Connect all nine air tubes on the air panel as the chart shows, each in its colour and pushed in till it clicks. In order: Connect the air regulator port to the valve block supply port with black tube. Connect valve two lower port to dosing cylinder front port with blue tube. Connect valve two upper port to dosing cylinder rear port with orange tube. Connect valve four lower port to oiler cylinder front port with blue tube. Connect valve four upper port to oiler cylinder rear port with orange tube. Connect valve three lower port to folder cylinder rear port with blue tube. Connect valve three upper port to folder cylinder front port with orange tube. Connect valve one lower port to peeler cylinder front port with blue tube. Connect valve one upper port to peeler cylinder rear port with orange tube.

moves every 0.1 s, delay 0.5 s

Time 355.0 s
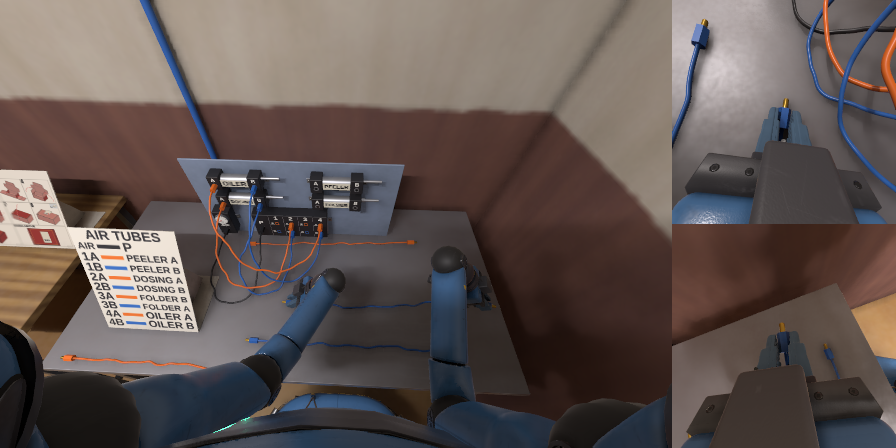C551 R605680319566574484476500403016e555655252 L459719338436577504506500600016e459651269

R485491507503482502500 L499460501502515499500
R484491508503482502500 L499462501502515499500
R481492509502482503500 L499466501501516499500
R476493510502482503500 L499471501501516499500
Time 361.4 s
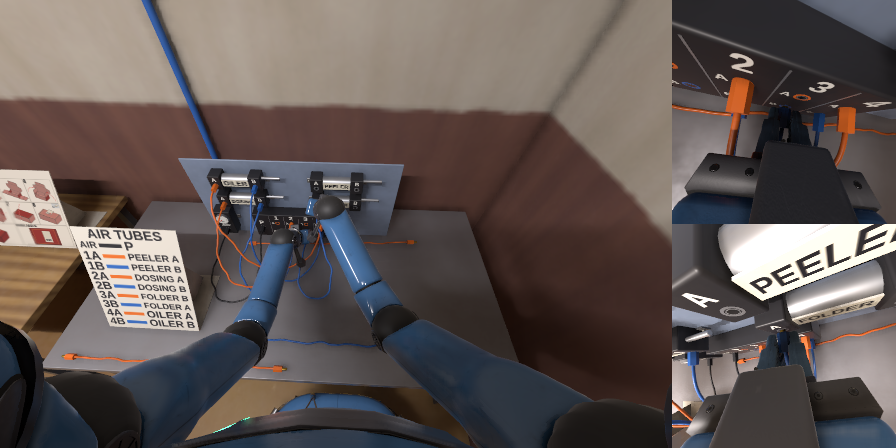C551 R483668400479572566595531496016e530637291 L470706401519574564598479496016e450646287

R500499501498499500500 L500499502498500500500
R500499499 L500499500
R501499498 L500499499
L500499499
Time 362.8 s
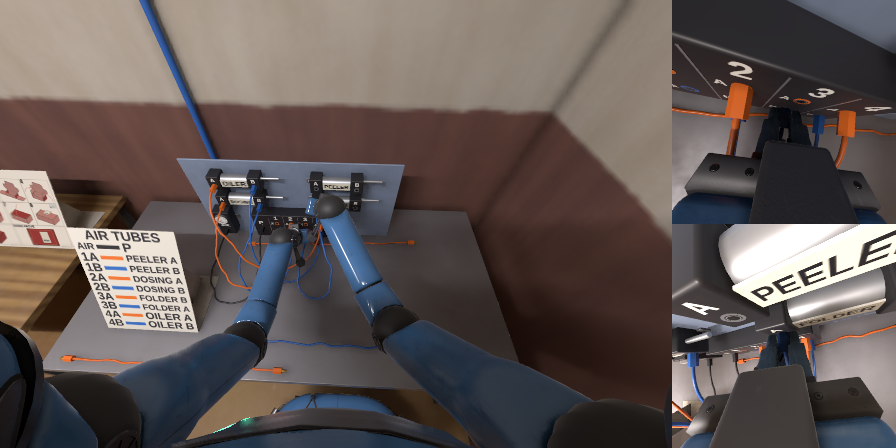C551 R483668398479573565595531497016e530637289 L470706399519575563598479495016e450647284

R503489479 L495483478
R503486473 L493479469
R504489472 L492480462
R504494476 L490486458
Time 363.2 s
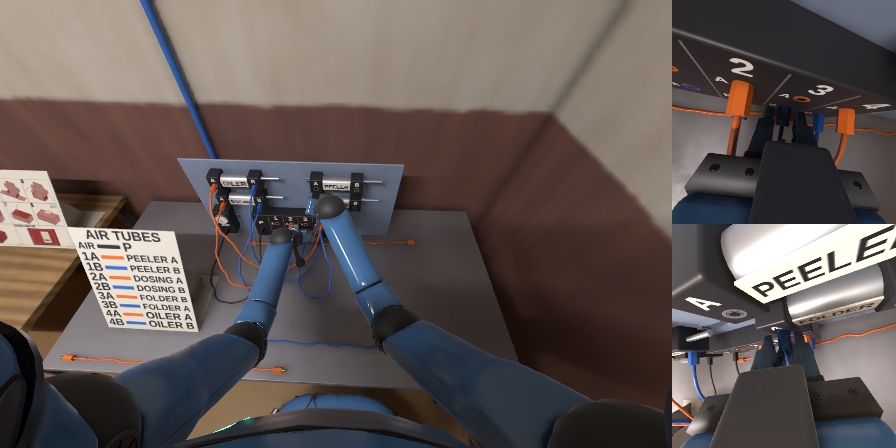C551 R483668398479573565595530497027e530638289 L470705399519575563598479495027e450647284

R503498481 L489492456
R503499483 L488494455
R503499483 L488494455
R503500482 L488494454
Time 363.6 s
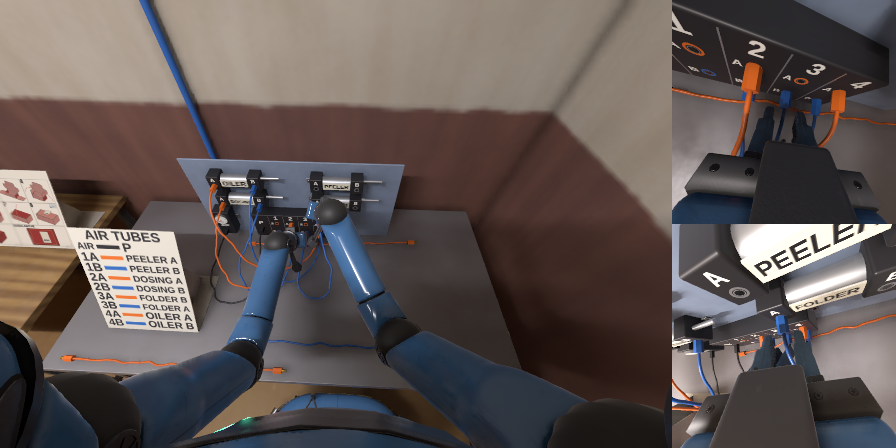C551 R484664390479573565595531497027e532642283 L468699390519575563598479496027e449651273

R503499481 L488493454
R504499481 L489492455
R505498479 L490485460
R507494475 L490473468500500501500
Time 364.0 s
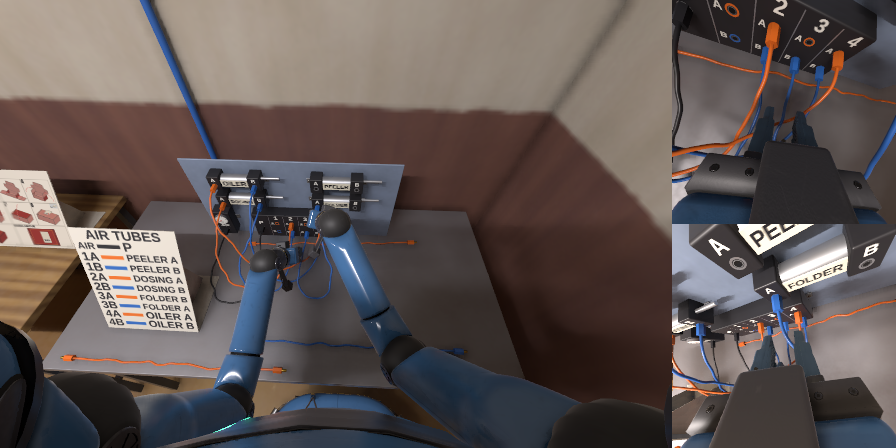C551 R486662382479573565595531497027e534646276 L464694373519575563598479496027e446655254

R511492470499501498500 L491462479499499502500
R515490467498502496500 L490454491498498503500
R520490465497503493504 L486452498498497504504
R525490462495504490500 L480454500497496506500
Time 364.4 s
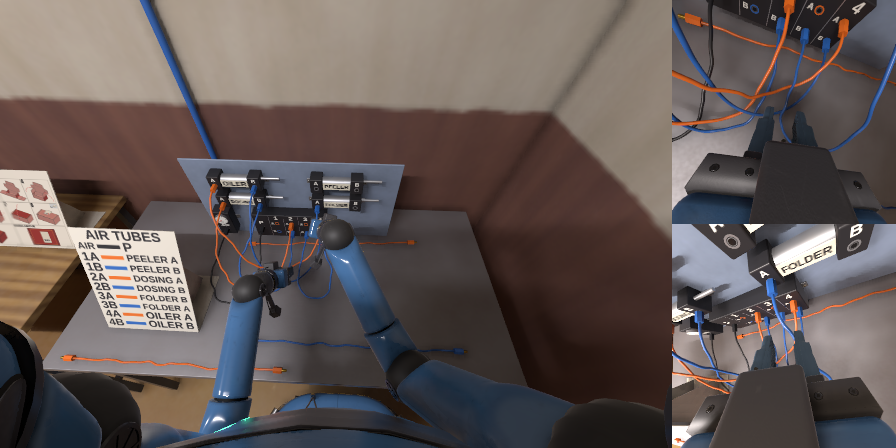C551 R488662372479573565595530497027e537649270 L458691350519575563598479495027e446655233

R530492461495506488500 L474460500496495509500
R533494463495506486500 L470469500496494510500
R531496470494506487500 L472479501496494508500
R525497479495505490500 L478487501497496506500
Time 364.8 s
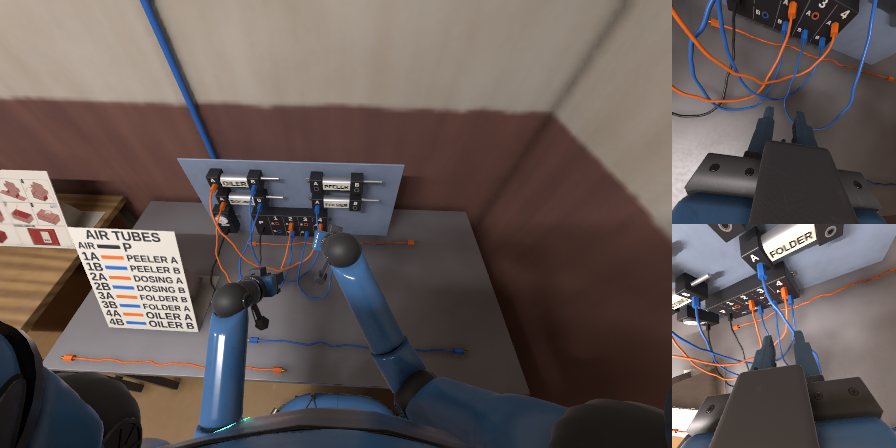C551 R492658359482574565596528495027e540652262 L453675340516576563598481497027e446654227

R516499488497503494500 L486493501498498504500
R506500495 L494497501499499502500
L499499500500499501500
L500500500
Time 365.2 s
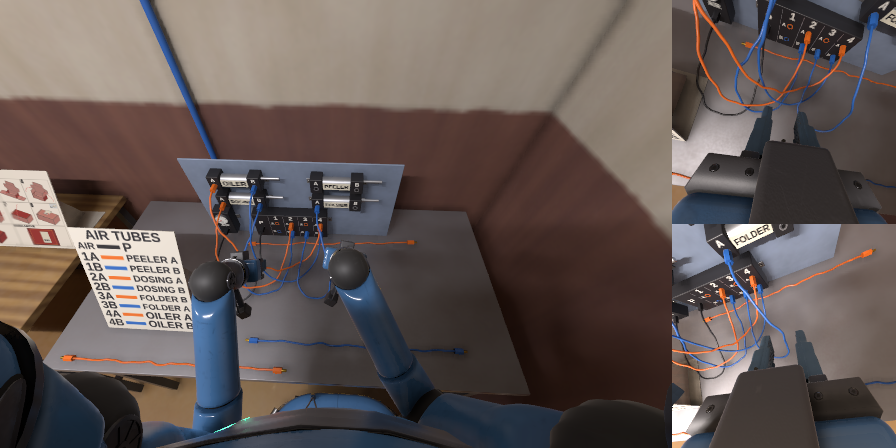C551 R503655344497579561598513488031e543654254 L445659339505580560600491504031e446655238

hold
R501502500 L500502500
R501508500e500509500 L500509500e500509501
R500516500e499518501 L500516500e500518502
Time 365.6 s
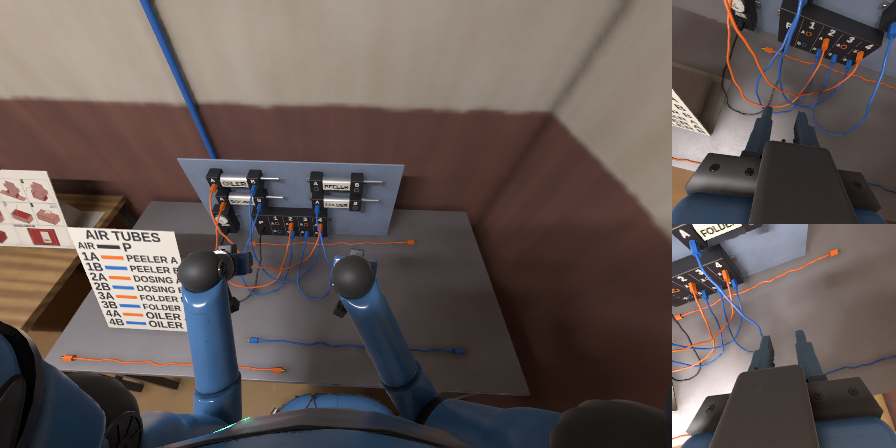C551 R512654336510582557598500482031e544654252 L436654339496582557600499509031e446656244

R500519500e499521501 L500519500e500522502
R500516500e499518500 L500516501e500518501
R500510500e500511500 L500510500e500511501
hold
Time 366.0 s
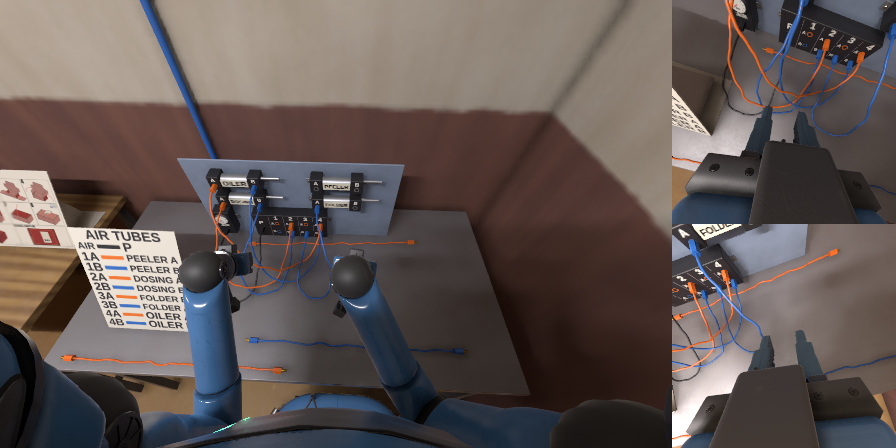C551 R512654336510582556598500482031e544654252 L436654340495582557600500509031e446656243

hold
hold
hold
hold
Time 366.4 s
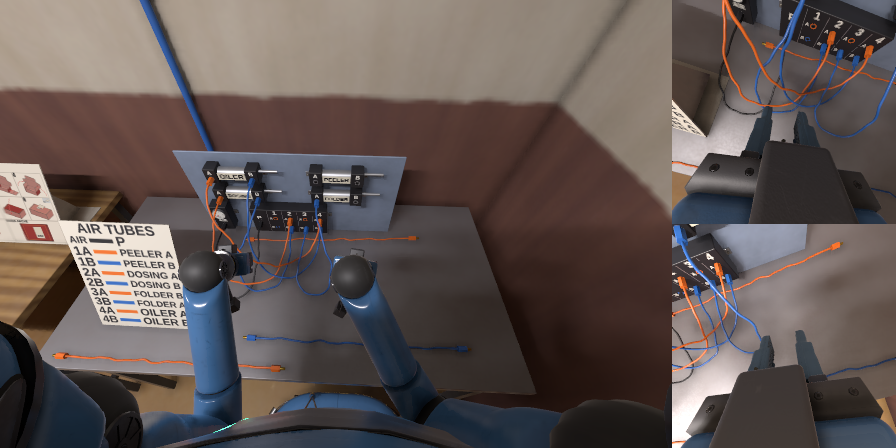C551 R513654336510582556598500482031e544655252 L436654339495582557600500509031e446657244

R506501509500499500500
R514502519501499500500
R521504529502498500500
R526506536
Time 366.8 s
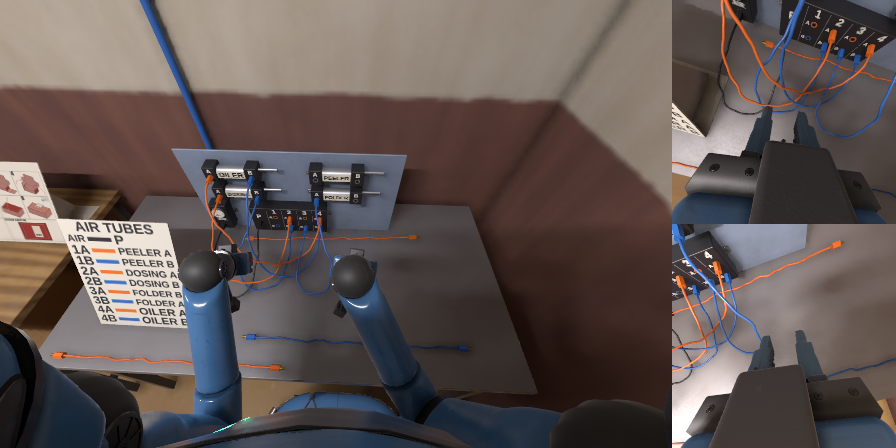C551 R513653336510582556598500482031e544654253 L436654340495582557600500509031e446656244

R529508540501498499500
R530509541502497499500
R530511541502497500500
R530514540502498500496
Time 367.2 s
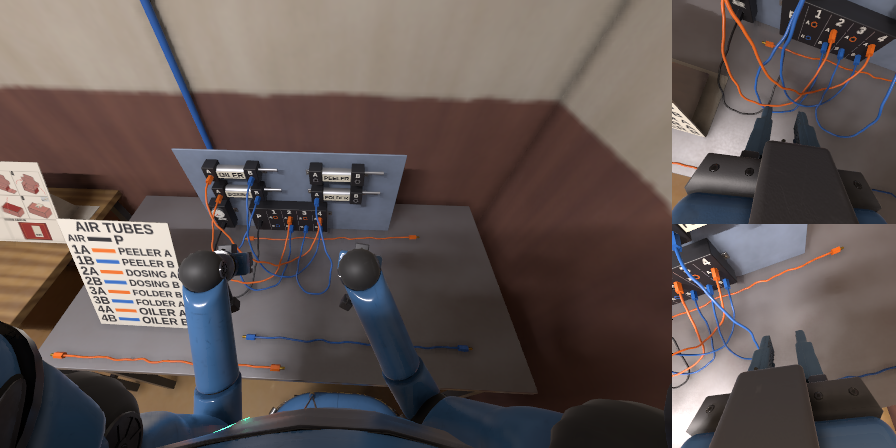C551 R517654342510581557599500483031e545654254 L436654340495582557600500509031e446656244

R529515539502498500500
R528517539502498500494
R528520538502498499500
R527522537502498499500
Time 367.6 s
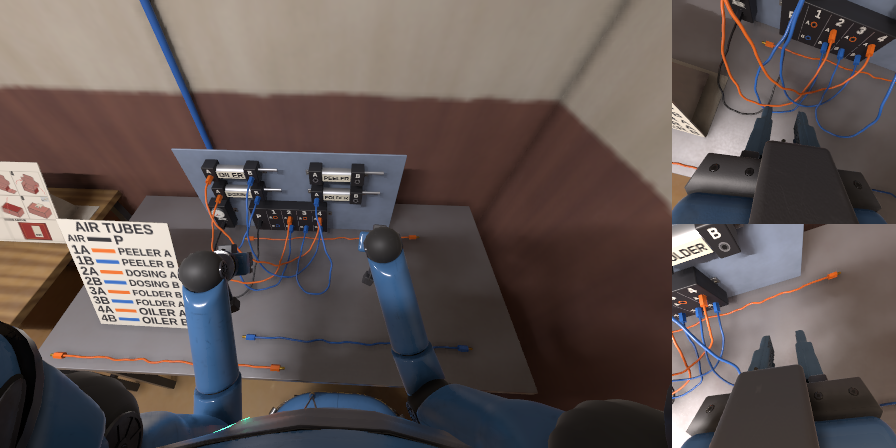C551 R529658359508580559599500487031e546653260 L436654339495582557600500509031e446656244

R526525536502498500500
R525528534502498500497
R523532531502498500500
R520536528502498500500
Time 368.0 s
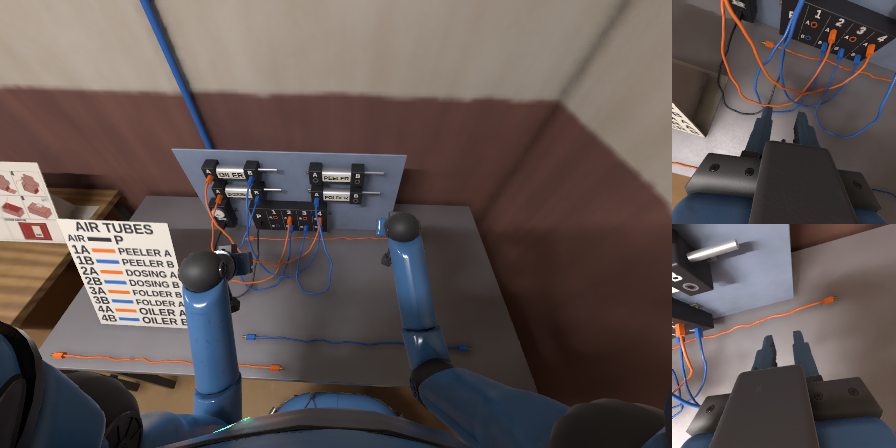C551 R542666377506579561599500490025e549651268 L436654339495582557600500509031e446656244

R516541522
R511544516501499500500 L500500500
R507540513
R504533512501499499500
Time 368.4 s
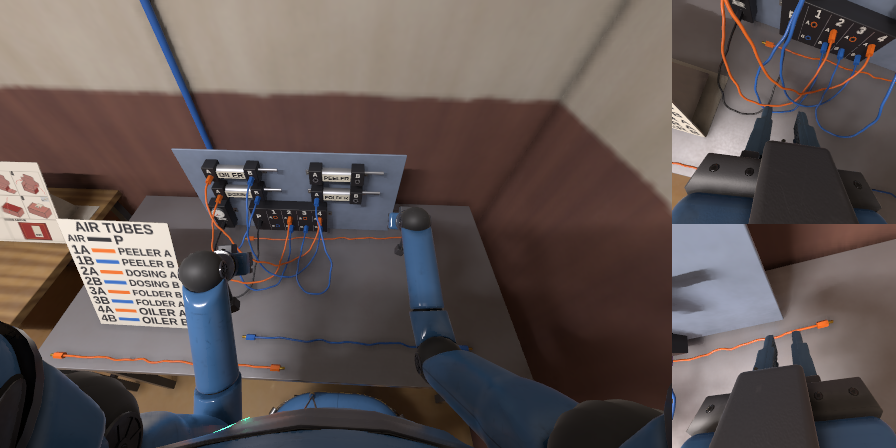C551 R552676391505578563600500492022e552648277 L436654339495582557600500509031e446656244

R502527513
R500524512
R499519507
R499514502
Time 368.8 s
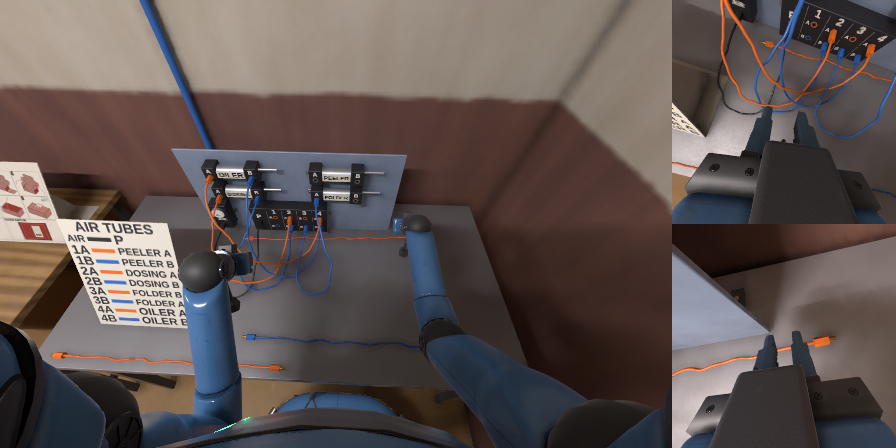C551 R560694402503577564600500495022e555644284 L436654339495582557600500509031e446656244

R499507500
hold
hold
hold
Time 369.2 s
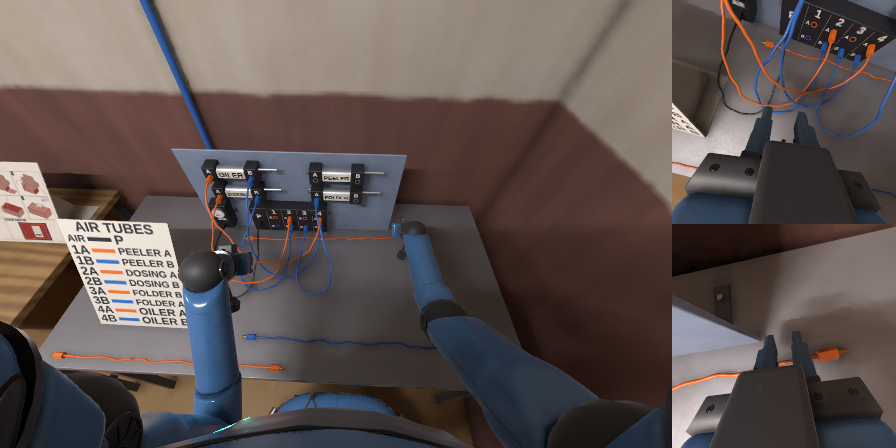C551 R561708408503576565600499496022e556638293 L436654339495582557600500509031e446656244

R500501489
R499501478
R499500471
R498499468
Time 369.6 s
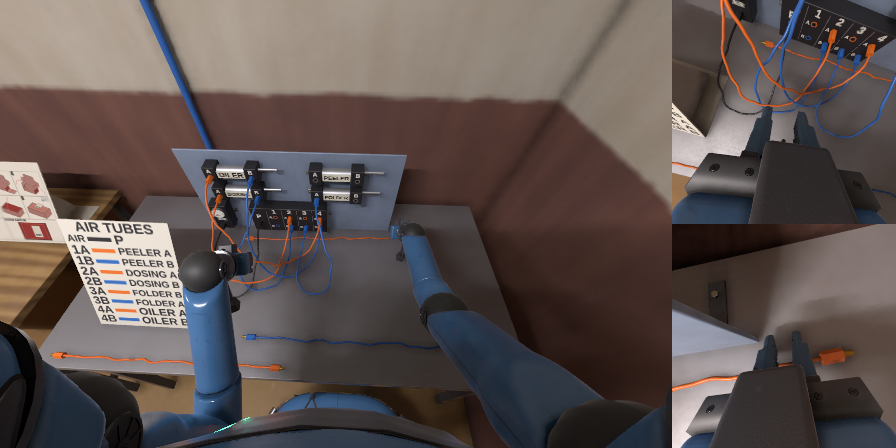C551 R561711408503576565600499496022e556636296 L436654340495582557600500509031e446656244

R498500467
R498500468
R499500468
R499500467
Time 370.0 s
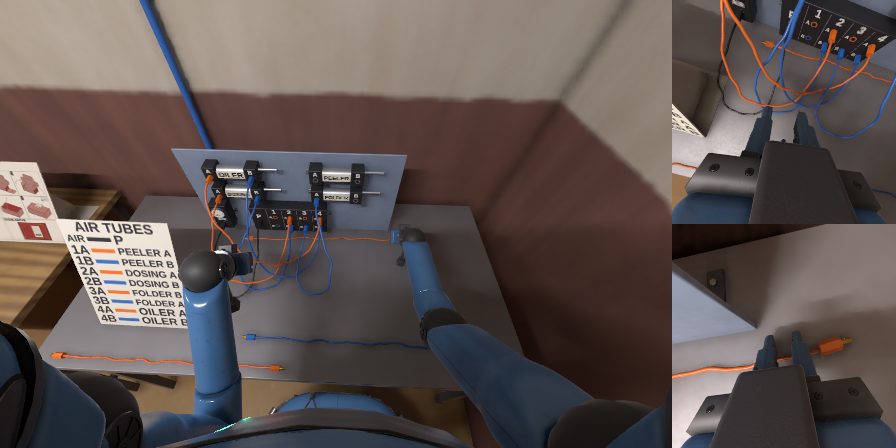C551 R561711403503576564600499496022e556641289 L436654339495582557600500509031e446656243

R499500467
R499500468
R499494474
R499486481
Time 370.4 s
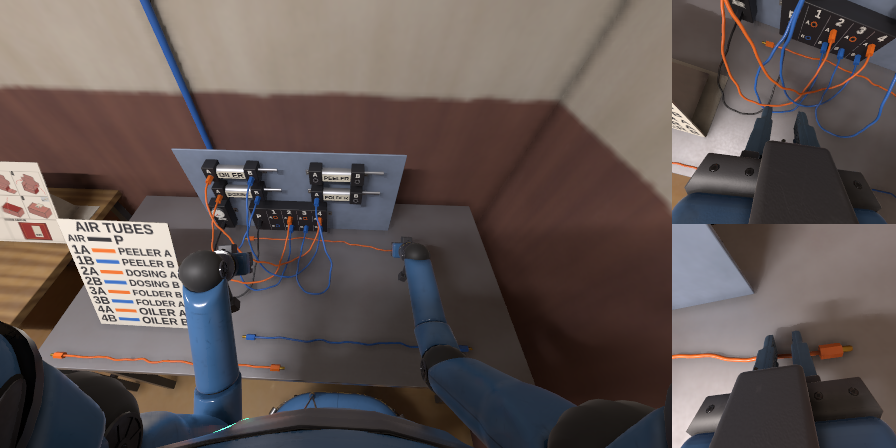C551 R560711389503576565600499496022e555649273 L436654340495582557600500509031e446656244

R499471490497500501500
R499459493494500501505
R499455486492500500500
R499456476489500500508
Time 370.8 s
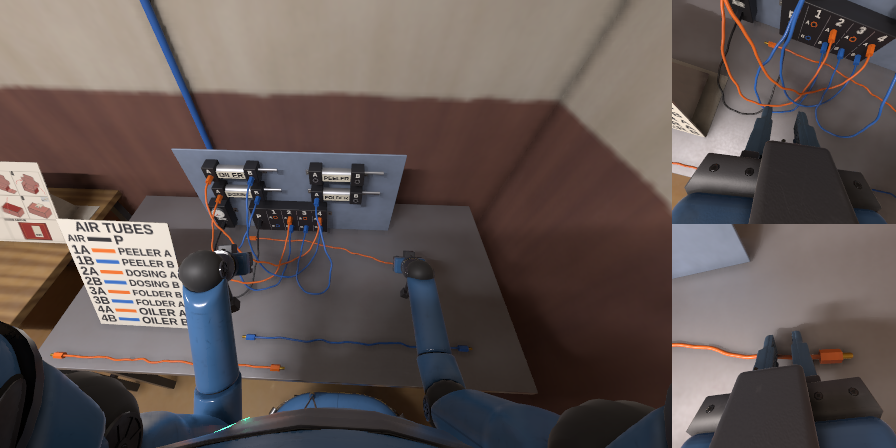C551 R560711374503576565600499496022e554654258 L436654340495582557600500509031e446656244

R499458472488500501500
R499461473489500501510
R499470479491500500500
R499480486493500500500
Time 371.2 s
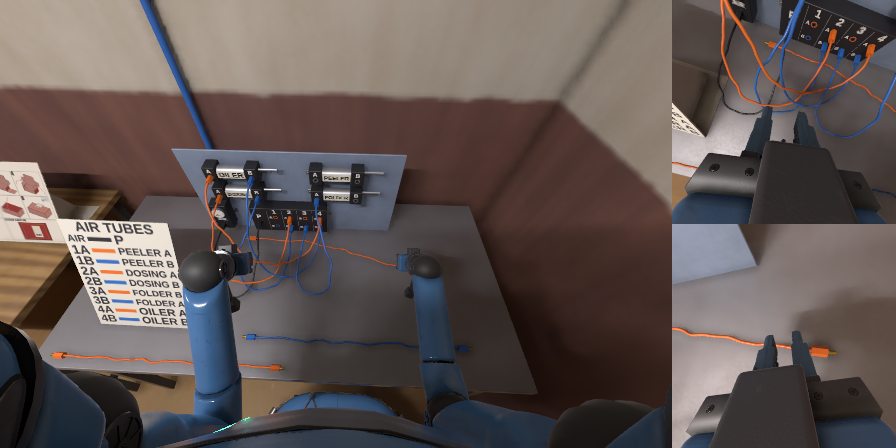C551 R559696367503580560600500496022e554655252 L436654339495582557600500509031e446656244

R499490493
hold
hold
hold
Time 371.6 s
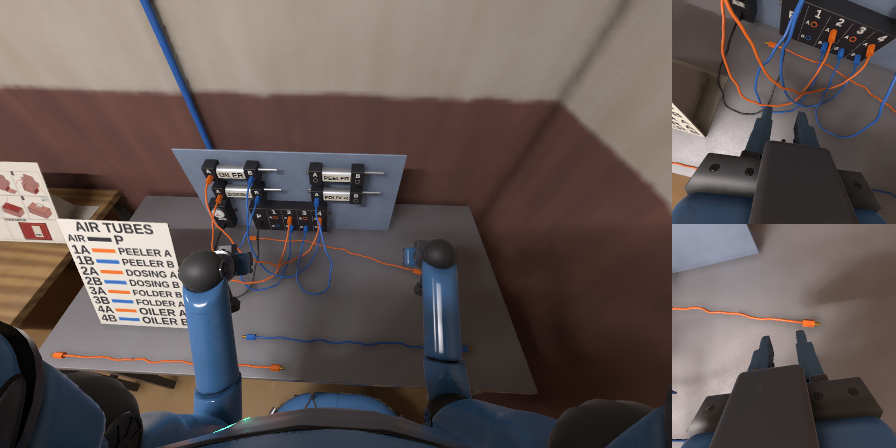C551 R559678355502588547600500496032e554655253 L436654340495582557600500509031e446656244

hold
B501503496
B506513486
B512527472
B518539460
B521547452
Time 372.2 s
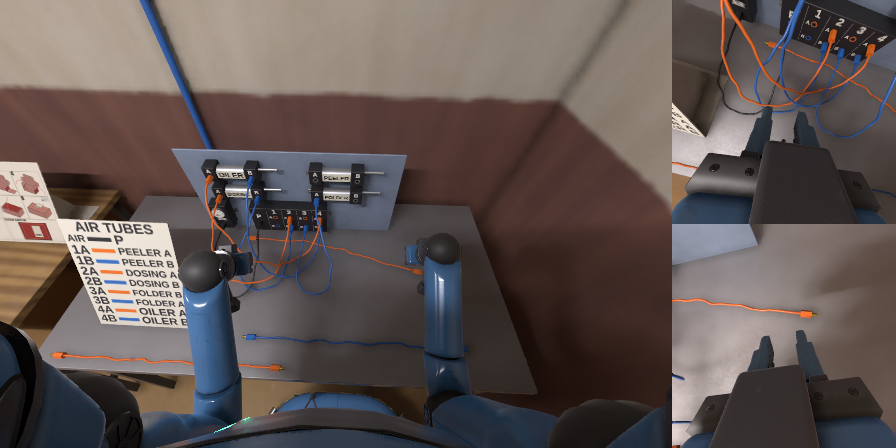C551 R559675353502590543600500496032e554654255 L436654340495582557600500509031e446656244

B523550449
B522549450
B520542455
B515532465
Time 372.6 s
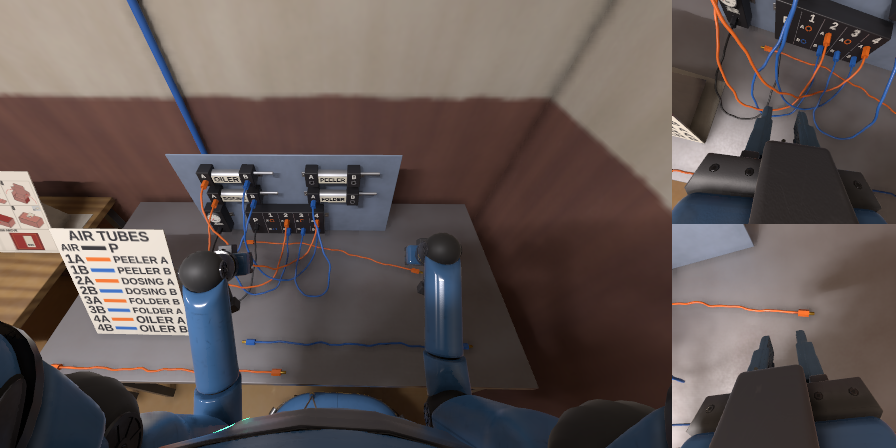C551 R558675353502590543600500496032e551655256 L435653340494582558600500509031e442656247

B508518480
hold
hold
hold
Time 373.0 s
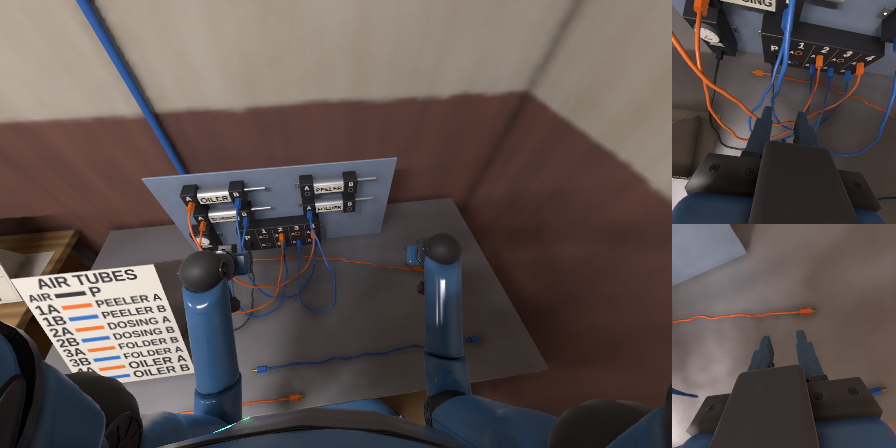C551 R559674353503590543600499496032e556654255 L437654339495582557600499509031e447656244

hold
hold
hold
hold
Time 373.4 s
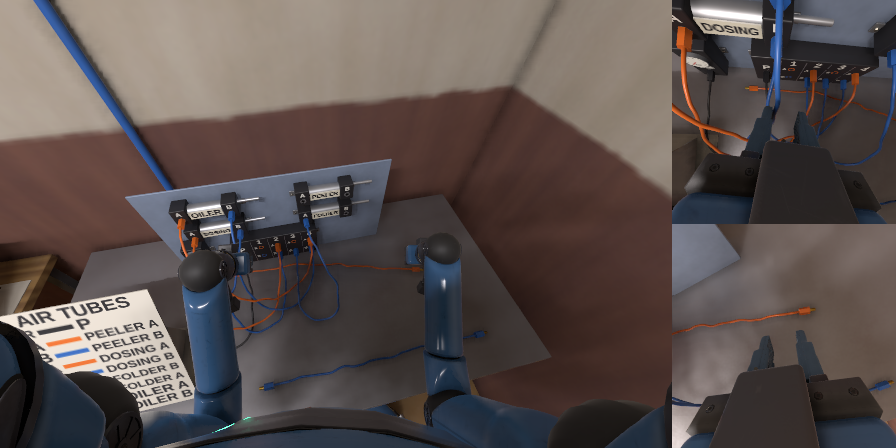C552 R559675352503591542600499496032e556654254 L437654339495582557600499509031e447656243

hold
hold
hold
R501500502500506500500
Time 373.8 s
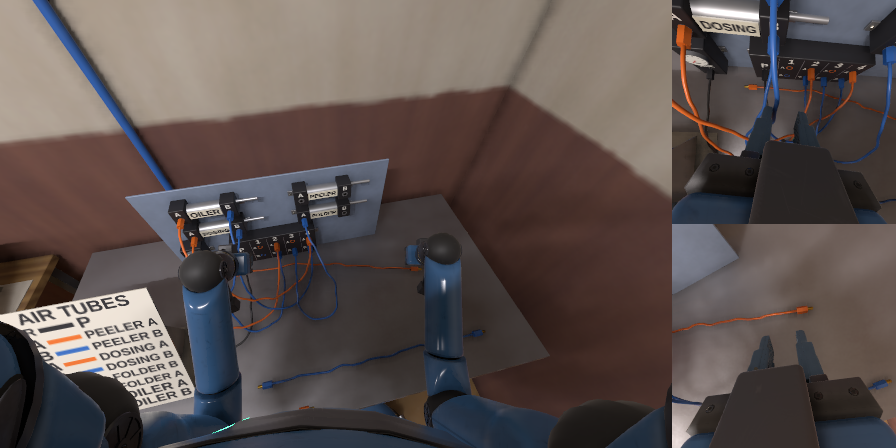C551 R558675353502590543600500496032e554655255 L436654340495582557600500509031e445656244

R502501505500513500500
R504501506500516499500
R505501506501517499500
R504502506501518500500
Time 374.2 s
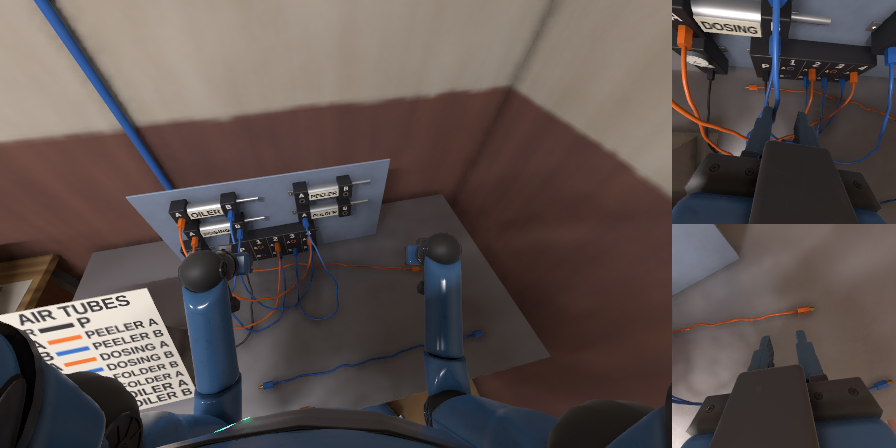C551 R559675353502590543600500496032e554654255 L436654340495582557600500509031e446656244

R504503505500518500500
R504503505500517499500
R504503506501517499500
R504503505501517500500
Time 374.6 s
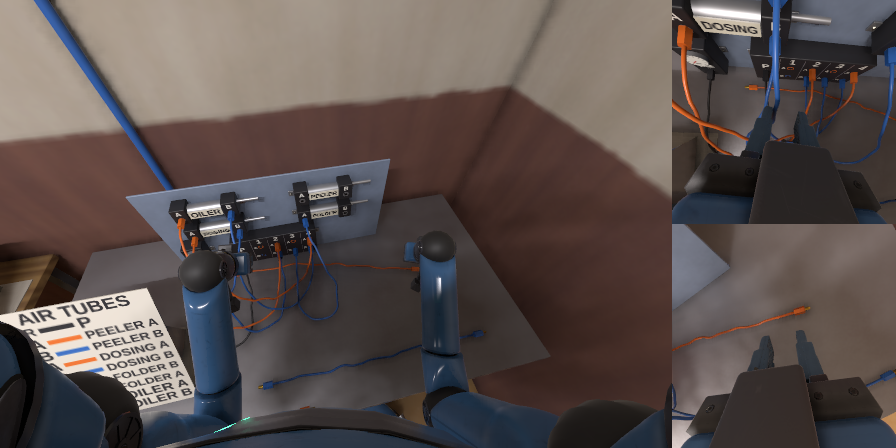C551 R560675354508590542599500483032e554654257 L436654339495582557600500509031e446656244

R504504505500517500500
R504505505500518500500
R504505505500518499500
R503505505501517499500
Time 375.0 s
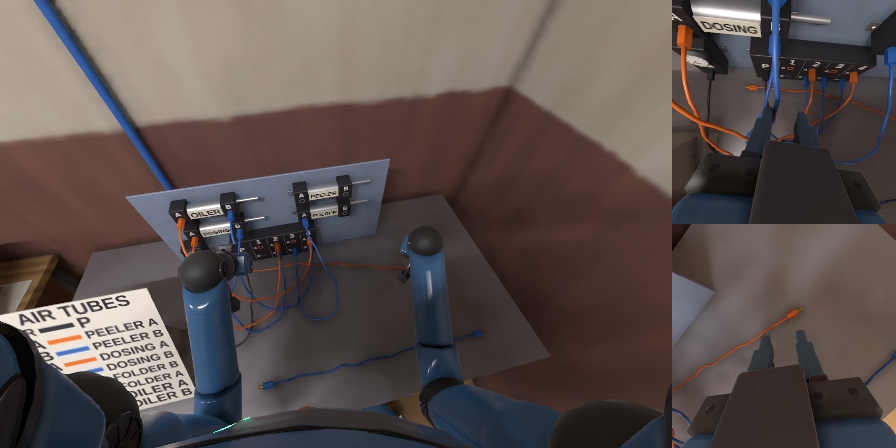C551 R562676357521590538589499454032e553653260 L436654340495582557600500509031e446656244

R503506505501517500500
R504507505500517500500
R504508505500517500500
R503509504500517499500
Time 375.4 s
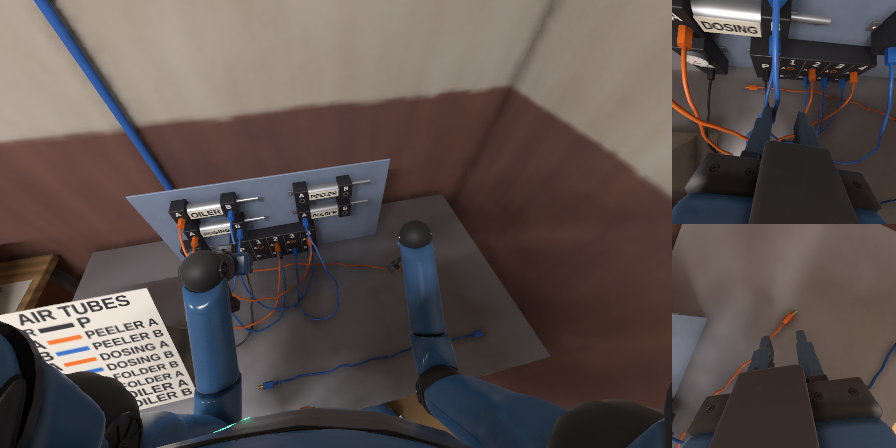C551 R563678359530590533575499434032e551652266 L436654340495582557600500509031e446656244

R503510504501517499500
R503512504501517500500
R502514504500518500500
R502516504500518500500
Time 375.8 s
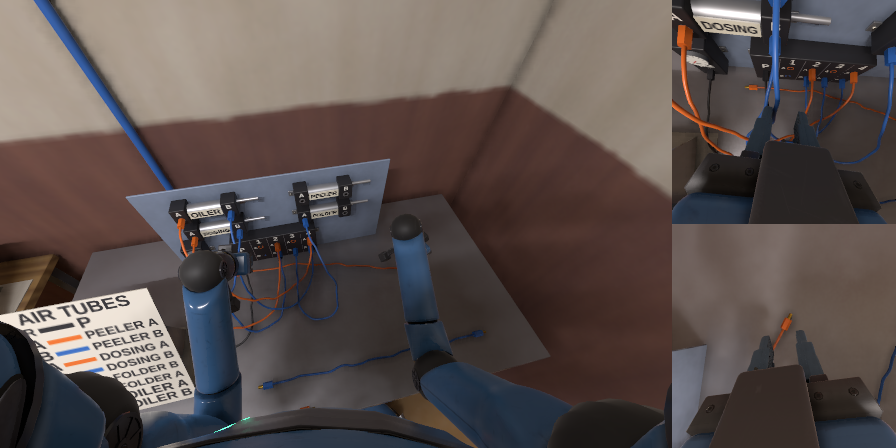C551 R565681362539589523552499414032e550650272 L436654340495582557600500509031e446656244

R502518503501517500500
R502518502501515500500
R501516502500512500500
R500509501500507500500
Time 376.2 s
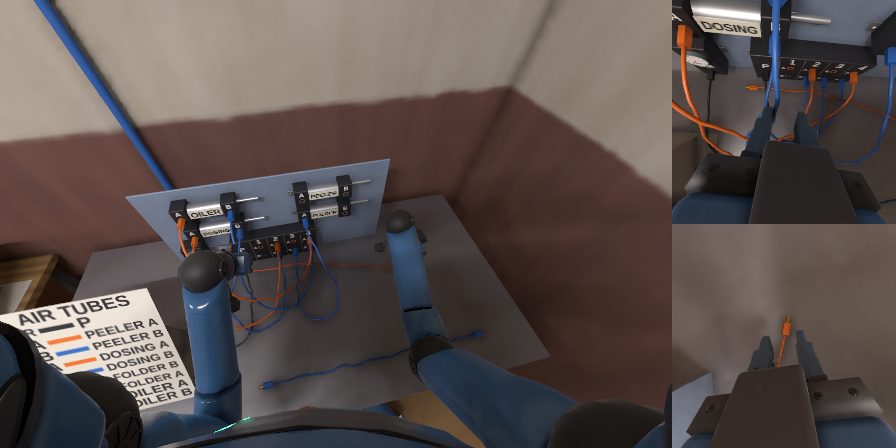C551 R567686364545589512527499404032e549647278 L436654339495582557600500509031e446656244

hold
hold
hold
R500500500
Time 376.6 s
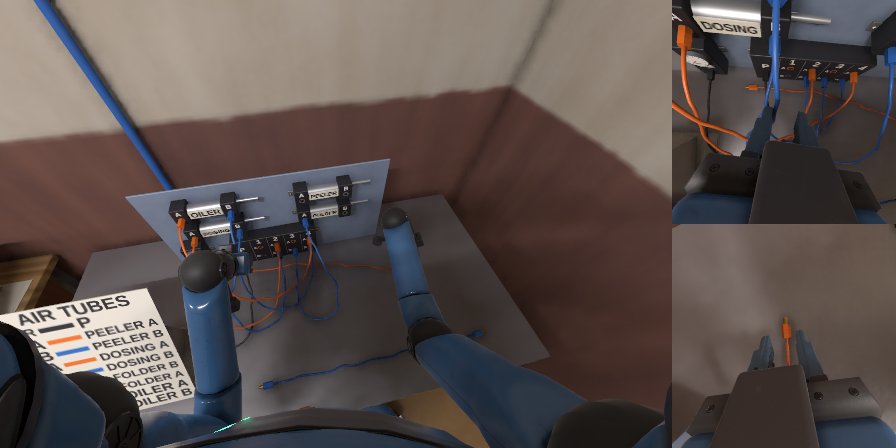C551 R568694365547588500501500400032e549643285 L436654339495582557600500509031e446656244

R502505500500500497500
R504512500500500492500
R504517499500500489500
R505520499499500488500
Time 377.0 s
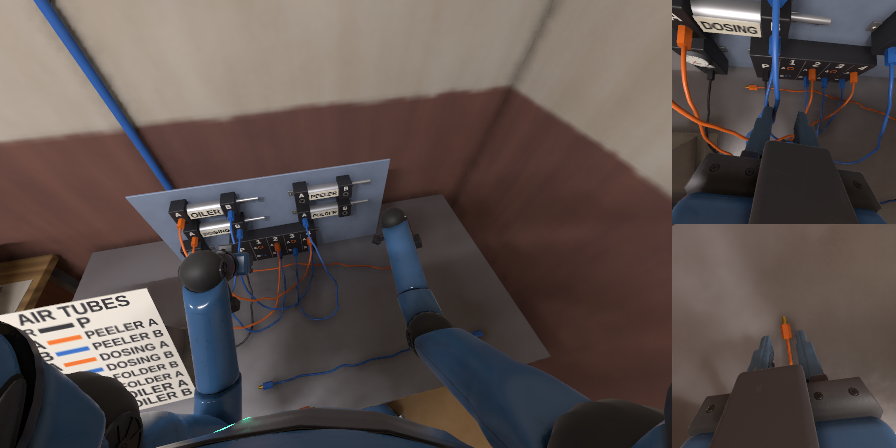C551 R568696365547588497495500400032e548642288 L436654339495582557600500509031e446656244

R504519499499500490500
R503515500500500494500
R502513500
R502512499
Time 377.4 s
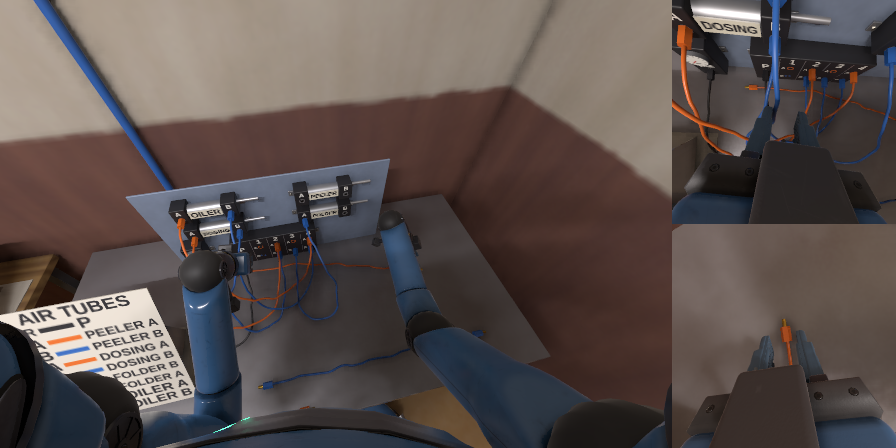C551 R568699365552585497495500400032e548642288 L436654340495582557600500509031e446656244

R502508499
R501504500
hold
hold
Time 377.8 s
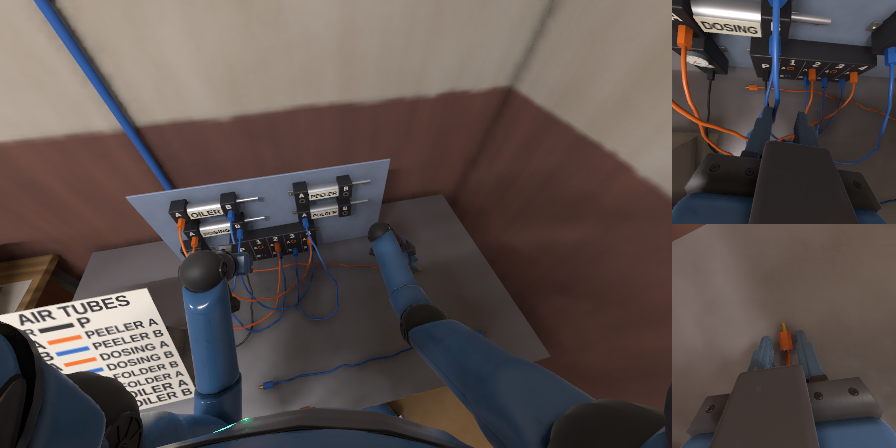C551 R570707365564577496494500400032e545639292 L436654339495582557600500509031e446656244

R500500499500500499468
hold
R500499500
hold
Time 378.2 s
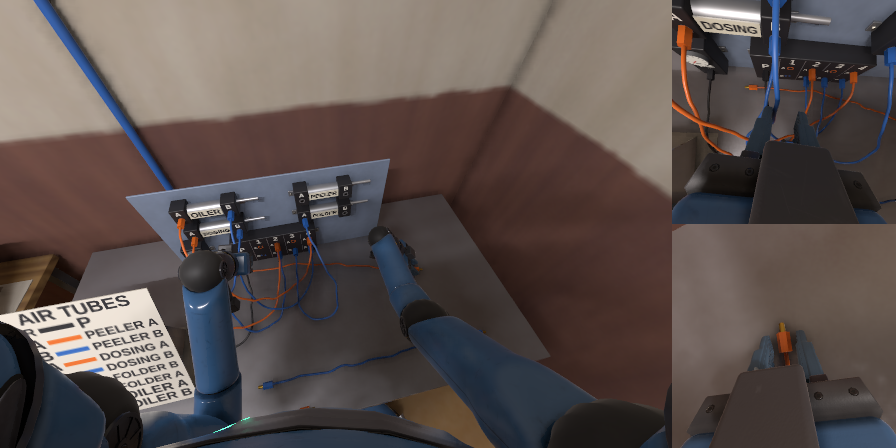C551 R571711365564577496494500400032e545638293 L436654340495582557600500509031e446656244

hold
hold
hold
hold
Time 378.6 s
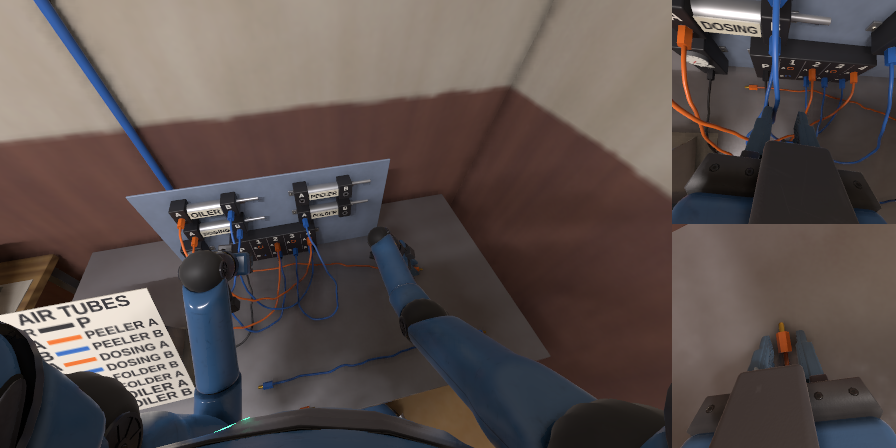C551 R571711365565576496494500400032e545638293 L436654340495582557600500509031e446656244

hold
hold
hold
hold
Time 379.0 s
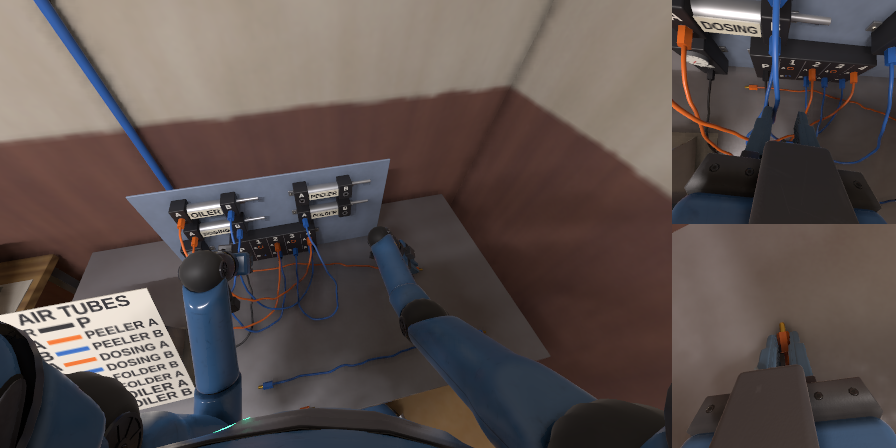C551 R571711365564576496494500400016e545638293 L436654340495582557600500509031e446656244

R499500501
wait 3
R500489499 L502500500500499500500
R502477497 L506500500500498500500
R506467492 L517501500499494500500
R511460487500501498500 L528502500499489499500
R514456483 L536502501499487499500
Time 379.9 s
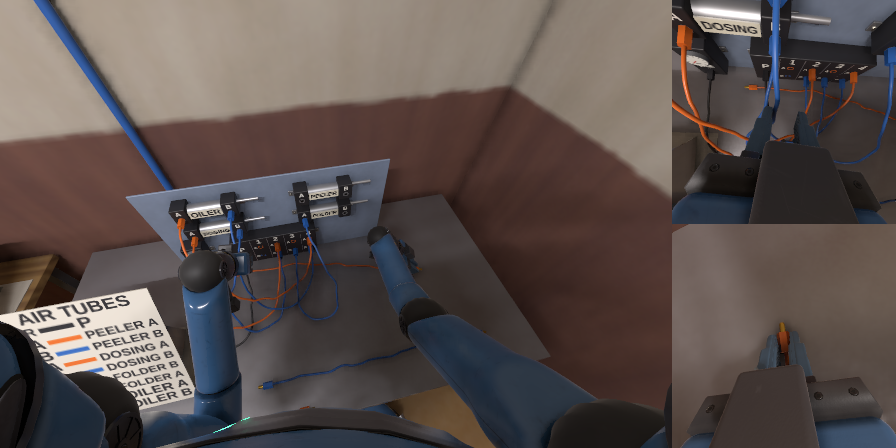C551 R571711365565576496494500400016e545638294 L436654340495582557600500509031e446656244

R516455481499501498500 L540503501499486499500
R518457478499501497500 L542506501498485499500
R521460475499501497500 L543508501498484498500
R524464471500501496500 L544511501498484498500
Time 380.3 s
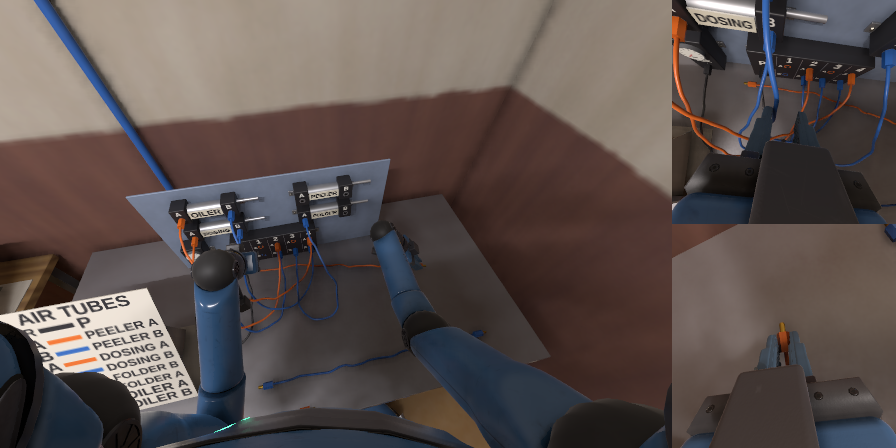C551 R572700363564577497495500400016e546642288 L442654340491582556599500517031e446656244

R525467469500500496500 L544513501499485498500
R527470467501500496500 L545514501500486498500
R528473465501500495500 L545516501501487497500
R529476463500500495500 L543517501501488496500
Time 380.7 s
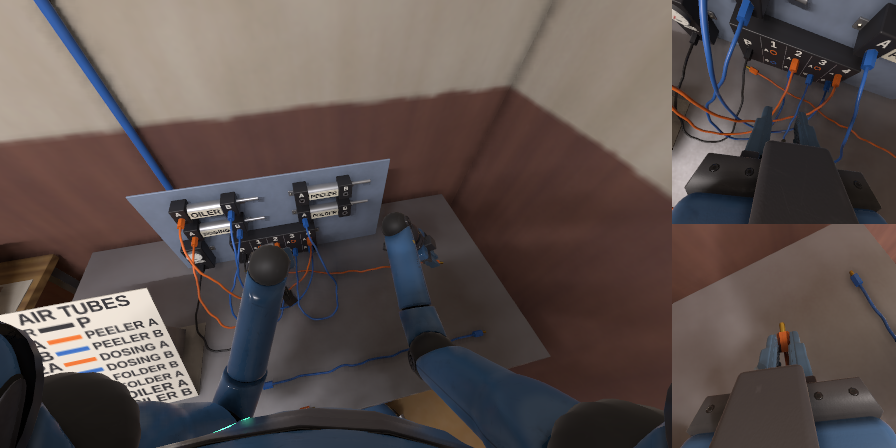C551 R579681354566575496494500400016e549647279 L459657340480584551592499539031e448656250

R530478463499501496500 L542518501501488496500
R530481462499503497500 L538520501500488496500
R531484460498504497500 L534521501499489497500
R531487460498503497500 L531522500498489498500
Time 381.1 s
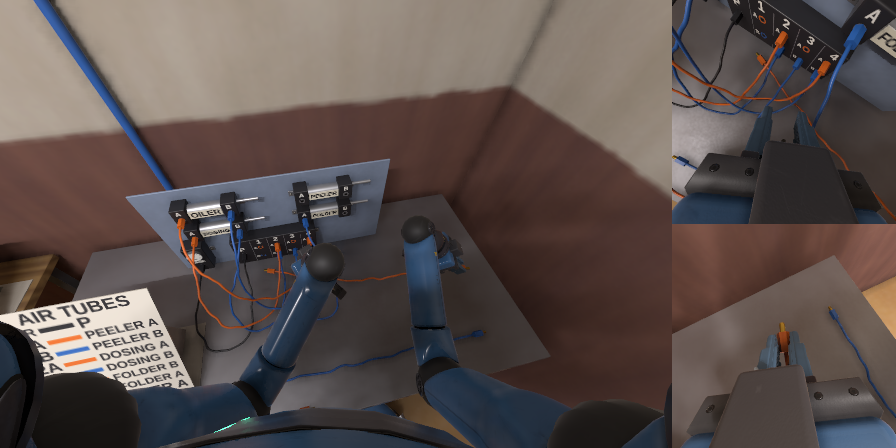C551 R591667340570571498494502400016e552651268 L479663341471585545581497559031e455654258

R531489460498502497500 L527522499497489499500
R531491460 L523523499496490500500
R531492460499501497500 L520523499495490500500
R531494460499502497500 L518523499496490500500
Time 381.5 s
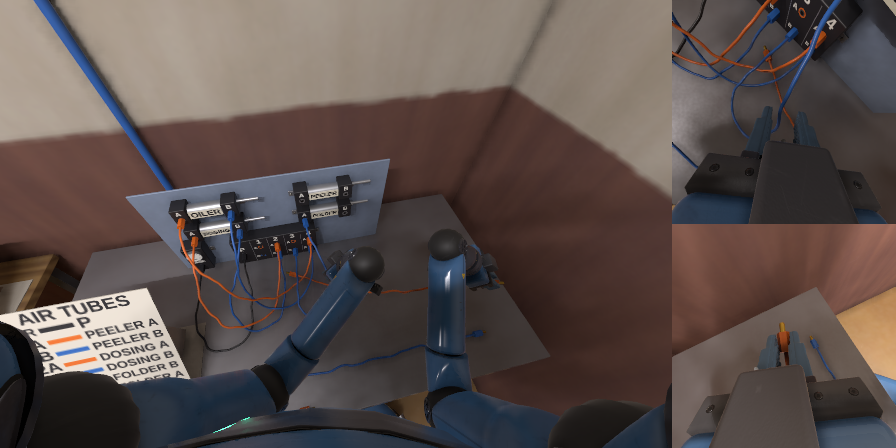C551 R604658323573568496492502400016e555654257 L497671341466586539568493573031e464652264

R531495460500501497500 L516524499498492500500
R530496461500501497500 L513523500499494500500
R528498464500501497500 L511521500499495499500
R522499473 L508516499500496499500
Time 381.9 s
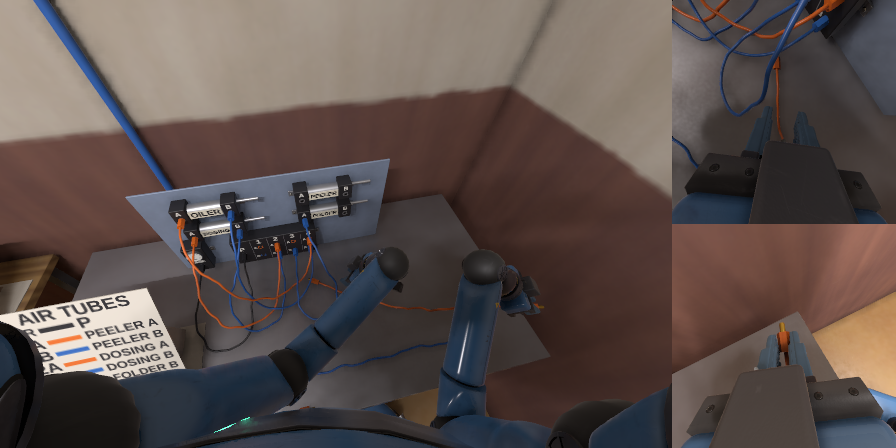C551 R618653306575565493490500400016e555656246 L509682341461587529554497584031e473647270

R514499482499500498500 L505511499500497499500
R507499491 L503506500
hold
R500500500
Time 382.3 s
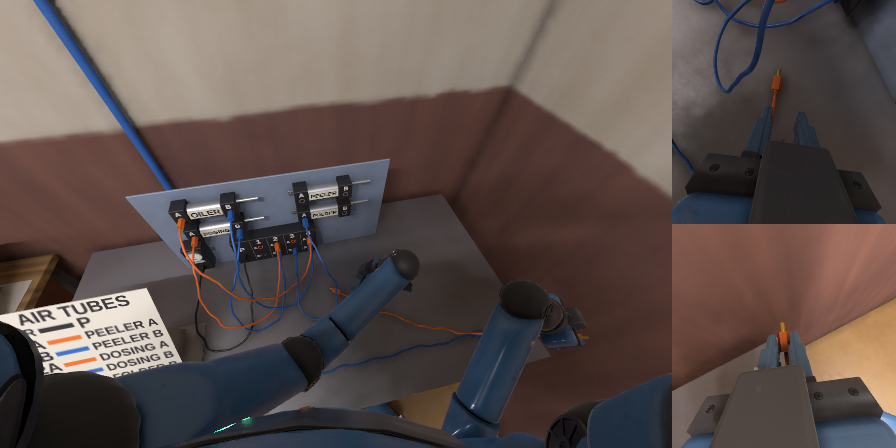C551 R631651288578562491488500401016e551656236 L516692341457588521544500590031e480643275

hold
hold
hold
hold
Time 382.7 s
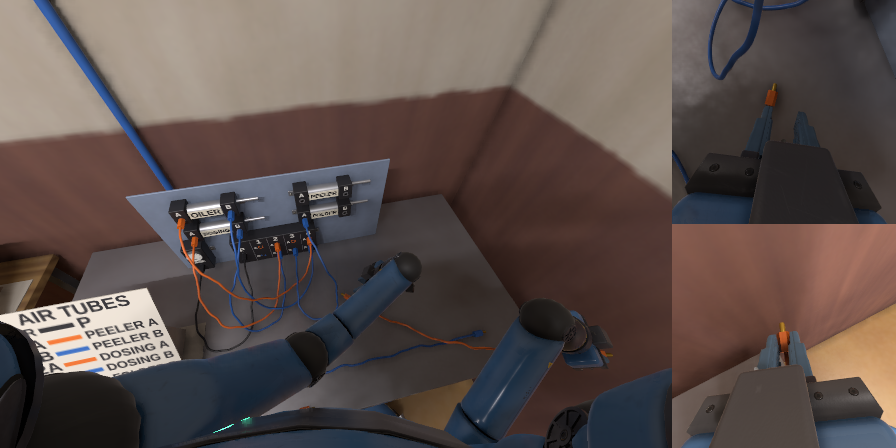C551 R637651281579561490488500401016e548655232 L518697341457588519540500592031e483641277

L499499500
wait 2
L500500500
hold
L497503499501501502500
L491508497503504506500
L487512495505506509500
